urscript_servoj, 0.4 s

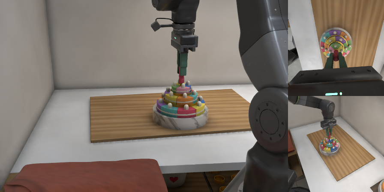R joints 29 34 83 0 63 -76, 465 -297 177, 0 0 -100, 73 -68 0, 16. Torso joints 445. Base. Camera -46 599 462, 56 -76 -34, -80 -59 0
servoj([0.5018, 0.5940, 1.4504, -0.0001, 1.1002, -1.3237])
rq_move(218)
set_torso([0.445])
set_base([0.000, 0.000, 0.0000])

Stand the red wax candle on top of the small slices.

servoj([0.5009, 0.6078, 1.4609, -0.0003, 1.0754, -1.3227])
rq_move(255)
set_base([0.000, 0.000, -0.0001])
